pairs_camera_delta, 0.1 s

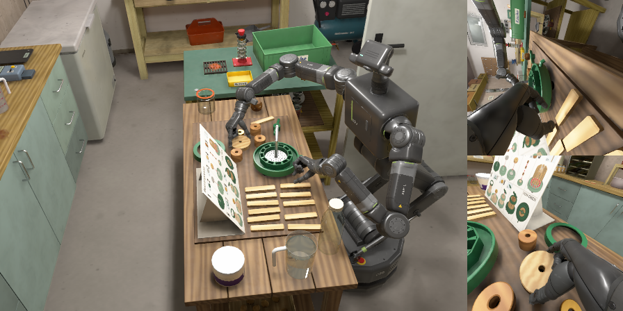R 29 -70 1977, 28 91 31, -83 39 -39, 63, tips 15 -6 124, 15 100 125, 6 43 70, -10 41 62, -21 40 56. L 259 90 1733, -64 59 49, 2 66 -75, 16, tips 15 -25 125, 15 -69 125, 6 -44 74, -10 -41 66, -22 -39 60. Base. Camera 1286, -4 -75 -66

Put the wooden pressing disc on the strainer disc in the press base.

R: position x=+4 y=-22 z=-25 rotation rx=-0.1 ry=-0.1 rz=+0.1 grip=-15 thumb thumb_x=+1 thumb_y=+24 thumb_z=+2 index index_x=+1 index_y=-24 index_z=+2 middle middle_x=+0 middle_y=+0 middle_z=-2 ring ring_x=+0 ring_y=+0 ring_z=-2 little little_x=+0 little_y=+0 little_z=-1 | L: position x=+0 y=+0 z=+0 grip=-1 thumb thumb_x=+0 thumb_y=+0 thumb_z=+0 index index_x=-1 index_y=+0 index_z=+1 middle middle_x=+0 middle_y=+0 middle_z=+0 ring ring_x=+0 ring_y=+0 ring_z=+0 little little_x=+0 little_y=+0 little_z=+0 | base forward=+0 left=+0 turn_left=+0.0
